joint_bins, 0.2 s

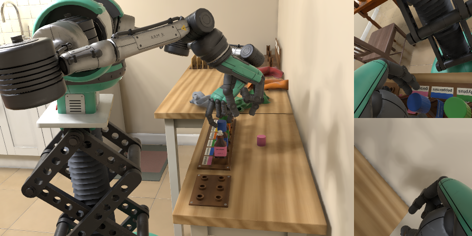R joints 105 100 -93 136 70 -65 40, 404 -330 253, 0 1 -100, 100 0 0, 11, tips 15 29 124, 15 65 126, 6 44 74, -10 40 66, -21 39 60. L joints 77 9 -81 68 106 -97 -102, 414 -40 116, 0 1 -100, 95 31 0, 38, tips 15 -20 125, 24 -73 126, 6 -73 125, -10 -40 66, -21 -39 59. Torso joints 263. Camera 199 -1050 524, 7 93 -35, 99 -10 -7

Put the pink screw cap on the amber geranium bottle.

128 128 128 128 128 128 128 27 128 128 128 128 128 128 128 128 128 128 128 128 128 128 128 133 132 135 126 132 128 141 106 128 129 128 128 127 128 128 128 128 128 128 128 128 128 128 128
